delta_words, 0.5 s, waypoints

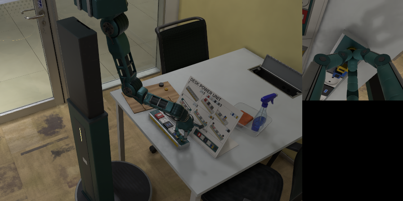R 212 1255 1258, 0 100 -1, -81 0 -58, 3, tips 0 -9 152, 8 5 152, -9 5 153. Base. Camera 1323, 2 62 78, 100 -2 0

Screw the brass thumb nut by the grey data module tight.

R left 1 down 9 away 3 cw 42 open 4t500496502i502501501m500500502 B500500500
